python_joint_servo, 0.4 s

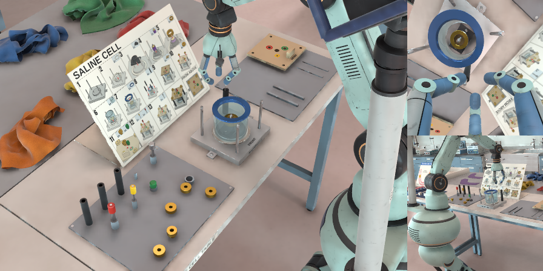R joints 12 23 95 4 55 -19, 489 -96 168, -1 3 -100, 100 9 -1, 32, tips 0 -24 146, 21 12 146, -21 12 146. Torso joints 269. Base. Camera -181 870 1100, 43 -57 -70, -80 -60 -1
arm.servo_j([0.204, 0.399, 1.650, 0.064, 0.966, -0.331])
arm.gripper.move(0.032)
arm.move_thumb(0.000, -0.024, 0.146)
arm.move_index(0.021, 0.012, 0.146)
arm.move_middle(-0.021, 0.012, 0.146)
torso.move(0.269)
base.move(0.000, 0.000, 0.000)

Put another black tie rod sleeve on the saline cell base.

arm.servo_j([0.009, 0.389, 1.639, 0.029, 0.977, -0.074])
arm.gripper.move(0.033)
arm.move_thumb(0.000, -0.025, 0.146)
arm.move_index(0.021, 0.012, 0.147)
